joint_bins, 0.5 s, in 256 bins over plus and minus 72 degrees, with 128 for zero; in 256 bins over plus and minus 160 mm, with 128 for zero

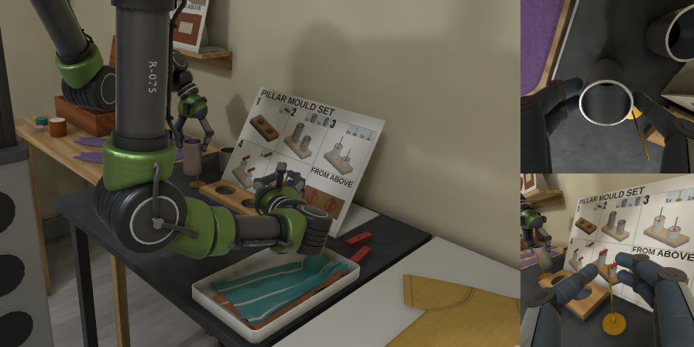R joints 8 -12 86 91 -86 -16, 492 -68 953, 79 61 0, 61 -79 0, 20, tips 0 -19 145, 12 18 147, -12 18 146. L joints 25 22 73 40 -95 91, 581 373 889, 0 0 -100, 38 -93 0, 55, tips 0 36 145, 12 -36 147, -12 -36 146. Torso joints 714. Base. Camera -279 -756 1394, 66 65 -39, 71 -70 5

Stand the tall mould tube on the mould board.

128 128 128 128 128 128 40 128 128 128 128 128 128 128 128 128 128 128 130 128 126 130 71 128 121 127 128 133 127 128 132 127 128 128 128 128
